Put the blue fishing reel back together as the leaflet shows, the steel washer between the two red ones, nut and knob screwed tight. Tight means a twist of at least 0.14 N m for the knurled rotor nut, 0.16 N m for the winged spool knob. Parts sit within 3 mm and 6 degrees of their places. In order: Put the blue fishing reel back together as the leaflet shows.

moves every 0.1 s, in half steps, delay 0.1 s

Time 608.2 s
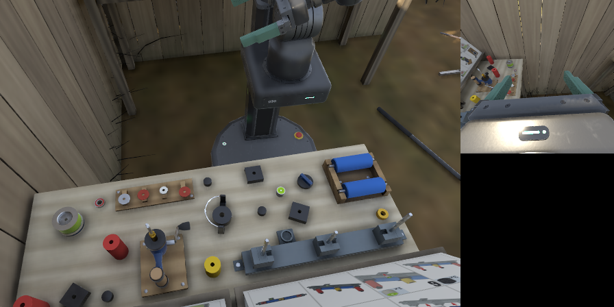C556 R503589398408539489484491598110e545524483

hold
R492506494
R478514486
R462528474500500498500
R446544462500500496500
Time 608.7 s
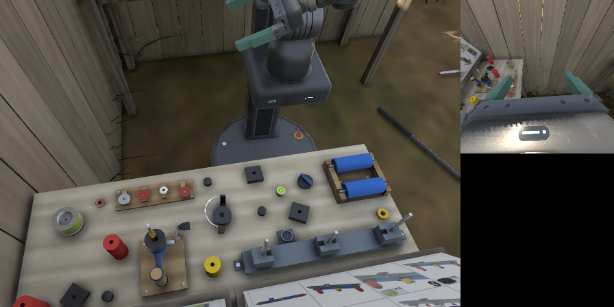C556 R500592395409539489484491598110e546524481

R436554456500500494500
R430560452500498492500
R430562452498498490500
R430564452498500490490
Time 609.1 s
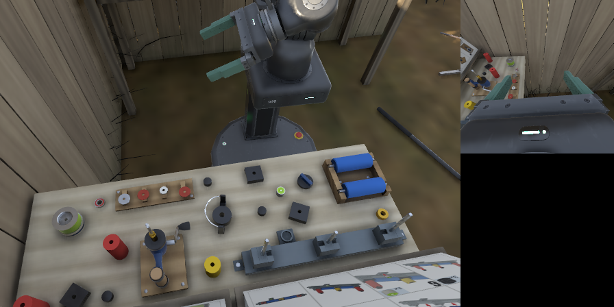C556 R485604386411544489484491598110e549523465

R430564452498500490500
R430564454498498488474
R430564454498498488500
R432564454500498488467
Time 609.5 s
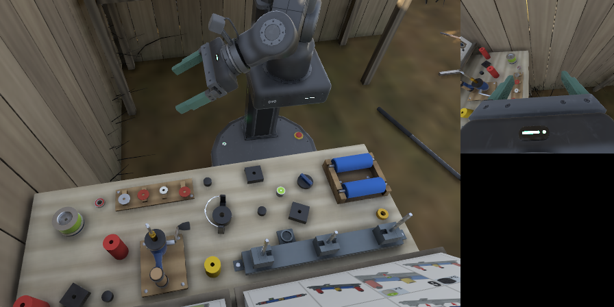C556 R469618375415551489483494598089e543525445

R432564452500498488500
R432564452498500488485
R432566454498500488500
R434566454498498488493
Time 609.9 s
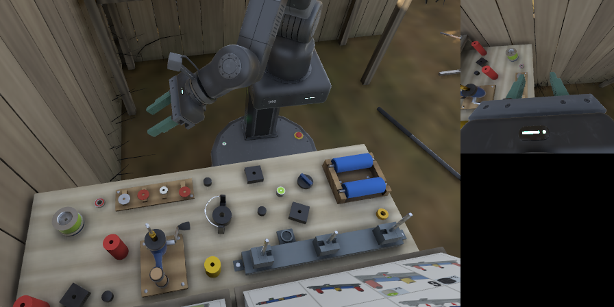C556 R454633365420559489483496598051e531531427

R434564454498498488500
R434564454498500490500
R434566454498500490500
R434566454498498490500
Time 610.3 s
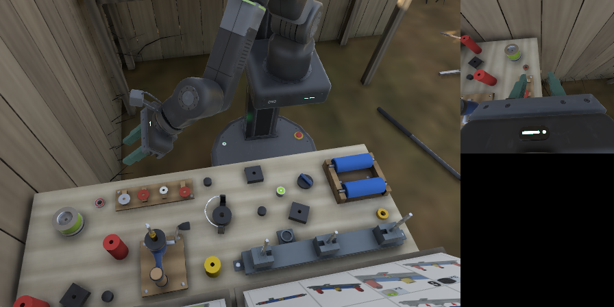C556 R438648354426566488482498598044e517541414

R434564456500498492500
R436566456500500492500
R442562460498500494500
R450554464498498496500
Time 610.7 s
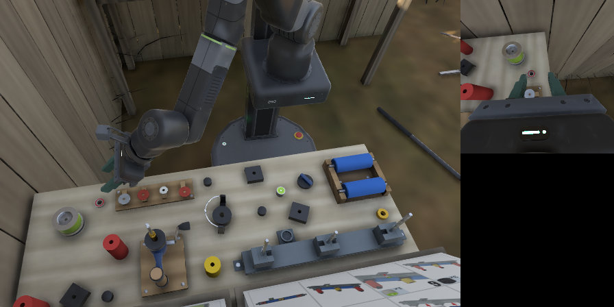C556 R424664344431571488482499598044e505555402

R464542474
R476530484
R488518492500500500500
R494512496
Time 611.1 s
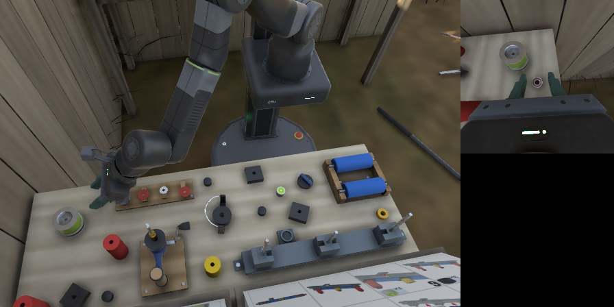C556 R416673339432572487481500598044e498566396

R498506498
R500502500
hold
hold
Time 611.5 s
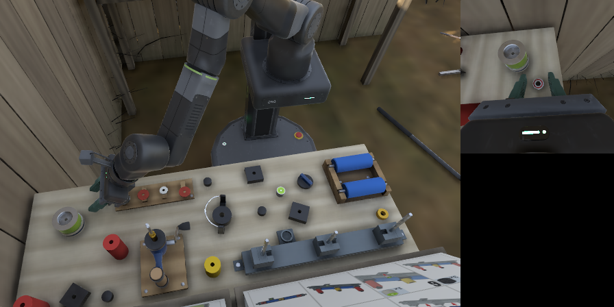C556 R415675339432572487481500598044e497568395

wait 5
R502496504
R502494504
hold
R502498502
hold
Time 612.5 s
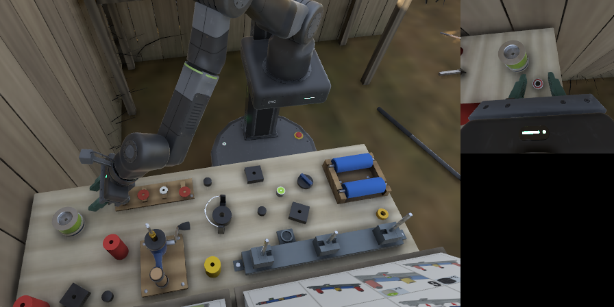C556 R415674339432572487481500598044e497567395

hold
R504506502
R506516502
R506520502
R504514502
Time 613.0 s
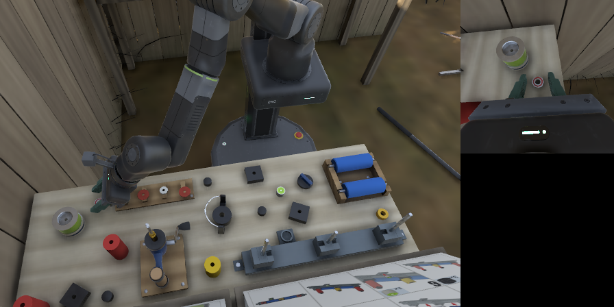C556 R416677339432572487481500598044e496568394

R502508504
hold
hold
R502498502498500500472
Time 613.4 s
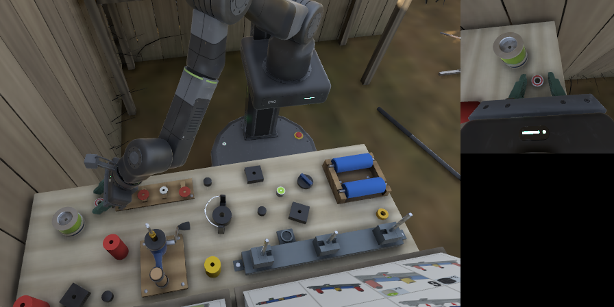C556 R416679339432572487481500598044e496570394

hold
hold
hold
hold
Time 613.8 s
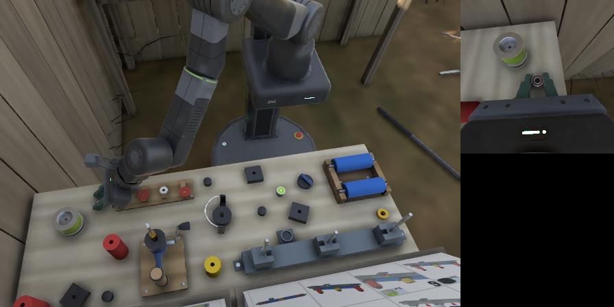C556 R416679339432572487481500598025e495570394

hold
R502482502
R502462500
R508438496500498500500
R518420490500494500500
R530412484500492500500
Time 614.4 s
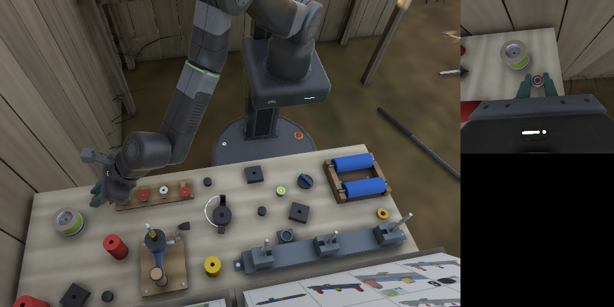C556 R417671338432572486481500598025e498565396

R538414476500492500500
R548418466500490500500
R556424462500488500500
R562430460500488500500
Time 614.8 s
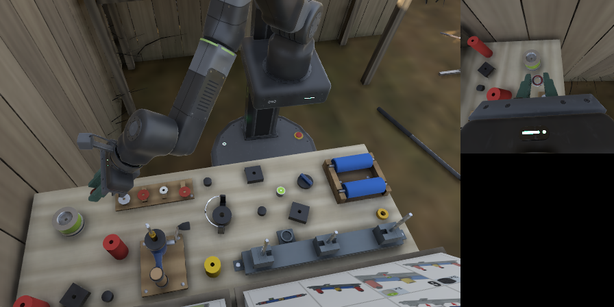C556 R423655334433572482475501597025e508555400

R564436458500488500500
R568442454500488500500
R572448452500488500500
R574454450500488500500
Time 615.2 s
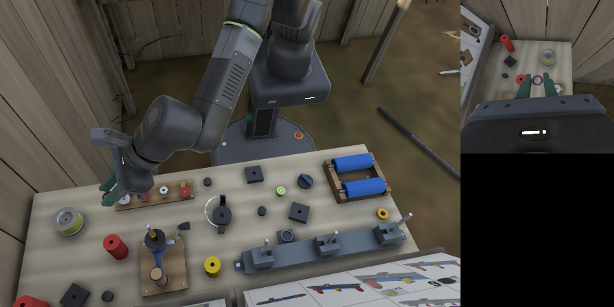C556 R439639322435572475465500594025e519548402

R572460452500490500500
R564474460500494500500
R552484468500496500500
R536494476
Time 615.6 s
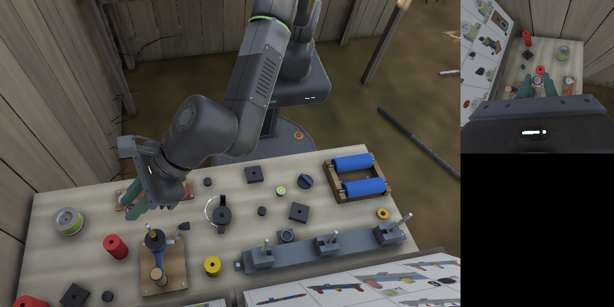C556 R454631312437572471458500591025e527546401

R524500486
R514504494498498500500
R508504498
R504502500
